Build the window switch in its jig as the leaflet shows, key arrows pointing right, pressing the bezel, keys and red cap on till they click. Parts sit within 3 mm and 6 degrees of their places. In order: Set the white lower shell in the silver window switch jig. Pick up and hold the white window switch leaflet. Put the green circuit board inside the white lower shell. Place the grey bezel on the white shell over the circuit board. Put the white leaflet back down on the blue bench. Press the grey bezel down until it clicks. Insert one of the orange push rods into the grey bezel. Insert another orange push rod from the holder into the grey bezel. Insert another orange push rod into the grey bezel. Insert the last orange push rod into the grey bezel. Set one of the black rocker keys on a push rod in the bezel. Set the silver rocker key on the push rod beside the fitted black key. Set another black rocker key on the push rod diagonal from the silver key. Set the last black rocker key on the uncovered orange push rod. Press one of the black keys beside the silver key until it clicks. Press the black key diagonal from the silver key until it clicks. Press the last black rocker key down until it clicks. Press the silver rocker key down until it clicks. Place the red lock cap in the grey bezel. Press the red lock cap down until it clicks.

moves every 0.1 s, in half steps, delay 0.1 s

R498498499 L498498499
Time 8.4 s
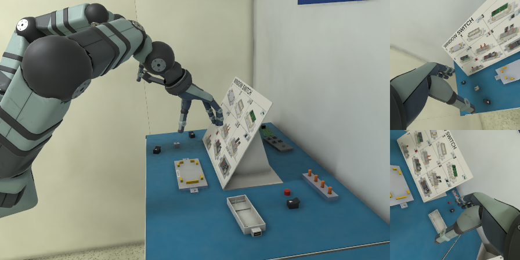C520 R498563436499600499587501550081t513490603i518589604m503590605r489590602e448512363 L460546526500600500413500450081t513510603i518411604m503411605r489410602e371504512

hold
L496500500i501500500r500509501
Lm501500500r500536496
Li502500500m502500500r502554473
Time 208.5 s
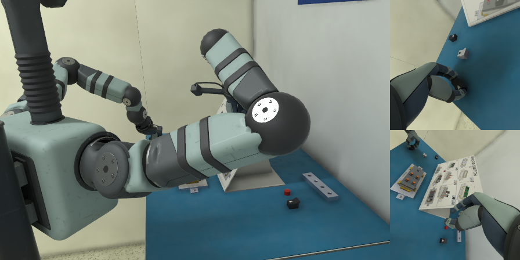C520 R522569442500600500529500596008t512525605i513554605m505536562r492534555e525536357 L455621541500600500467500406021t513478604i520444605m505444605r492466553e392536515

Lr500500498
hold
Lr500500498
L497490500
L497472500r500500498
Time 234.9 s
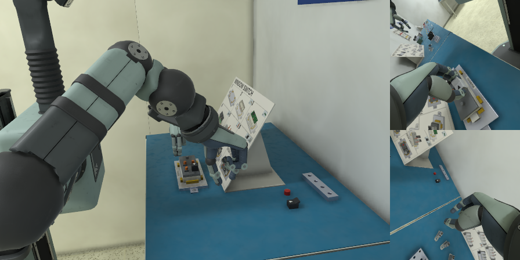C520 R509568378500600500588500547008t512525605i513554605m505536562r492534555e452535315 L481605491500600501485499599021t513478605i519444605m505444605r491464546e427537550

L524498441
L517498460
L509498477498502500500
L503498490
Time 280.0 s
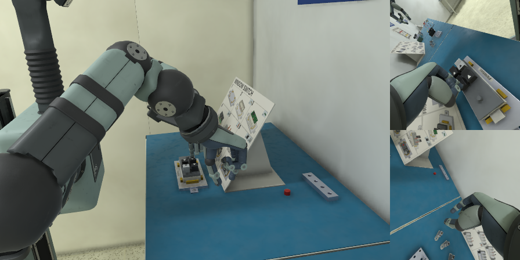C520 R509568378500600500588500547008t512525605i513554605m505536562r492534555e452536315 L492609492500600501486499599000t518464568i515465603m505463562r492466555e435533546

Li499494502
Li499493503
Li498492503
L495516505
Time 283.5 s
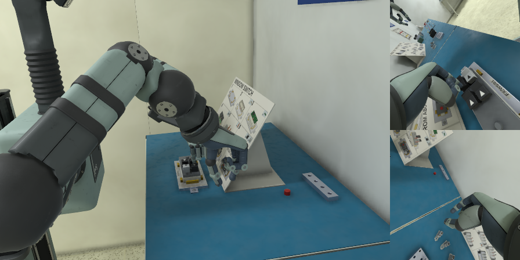C520 R509569378500600500588500547008t512525605i513554605m505536562r492534555e452536315 L494609482500600501485499599000t518463568i515461604m505463562r492466555e441531543

L474480499i500499500
L462494497i500502499
L470508498i500503499
L484518500
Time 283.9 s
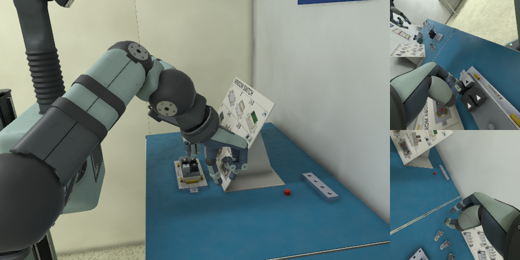C520 R509568378500600500588500547008t512525605i513554605m505536562r492534555e452536315 L488606481500600502486498599000t518463568i515460604m505463562r492466555e436531545

L494522501
L498520500
L498518500i500499501
L498522502i499495502
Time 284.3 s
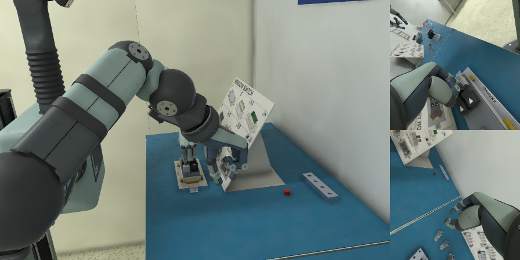C520 R509568378500600500588500547008t512525605i513554605m505536562r492534555e452535315 L487609481500600501486499599000t518464568i515464603m505463562r492466555e437532545

L498524504
Li499493503
L495522509i498490504
Li498488504
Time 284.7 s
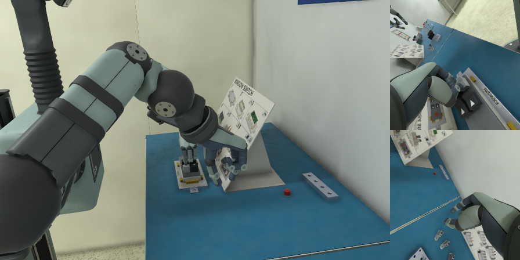C520 R509569378500600500588500547008t512525605i513554605m505536562r492534555e452536315 L487609480500600501486499599000t518464568i516467602m505463562r492466555e437532544

Li498488504
Li498488504
Li498486505
L495526509i497486505
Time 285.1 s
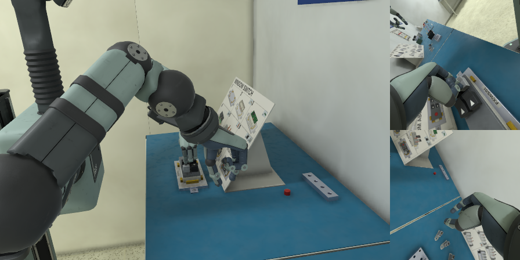C520 R509569378500600500588500547008t512525605i513554605m505536562r492534555e452536315 L487609480500600501486499599000t518463568i516466602m505463562r492466555e437532544

L495530509i497485505
L495532509i497484505
Li497483506
Li497482506
Li496481506
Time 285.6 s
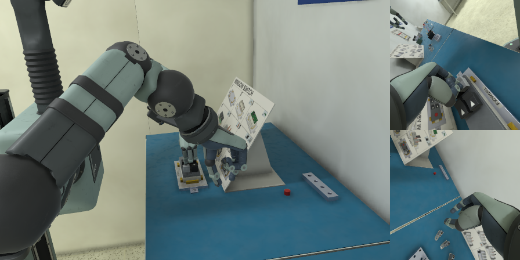C520 R509569378500600500588500547008t512525605i513554605m505536562r492534555e452536315 L488610480501600501486499599000t518463568i516467600m505463562r492466555e438532544

Li496480506
Li497482505
hold
Rt500498500i500503501m500500502 Li497482504
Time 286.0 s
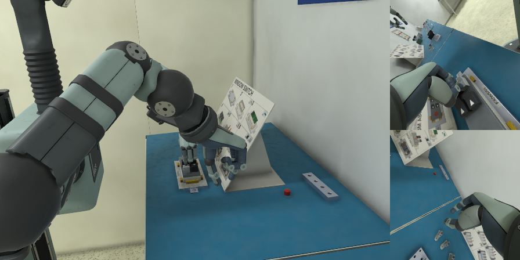C520 R508568378500600500588500547008t512525605i513554605m505536562r492534555e452536315 L487609480501600501486499599000t517464568i516466602m505463562r492466555e437532544

Rt500489501i500514502m499503515 Li497481505
Rt500476501i502524501m499514533 Li497480505
Rt500470498i505529498m499541539 Li496479505
Rt500475497i504522497m501550527 Li496478505
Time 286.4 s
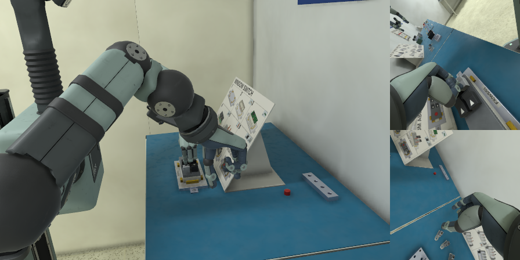C520 R508568378500600500588500547046t512504606i515577607m504549595r492534555e452536315 L487609480501600501486499599000t517464568i516466602m505463562r492466555e438532544

Ri505513497m501536510 Li496477505
Rm501520501 Li496476505
Li496475505
Li496475505
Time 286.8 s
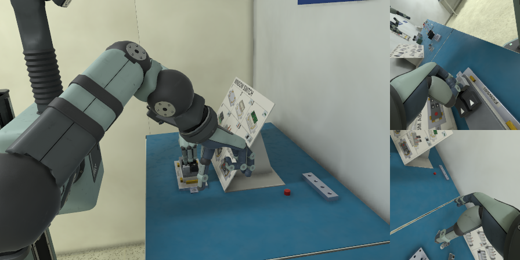C520 R508568378500600500588500547081t512490603i519587605m505589605r492534555e452536315 L487609480501600501486499599000t517464568i515466602m505463562r492466555e437532544

Li496474505
Li496473505
Li496472505
hold
Li495471505
Li495470505
Li495469505
Li495468505
R505502507t500507501i500498500m500497500 L497526506i495467504
R514510518t500511501i500495500m500494500 L497508506
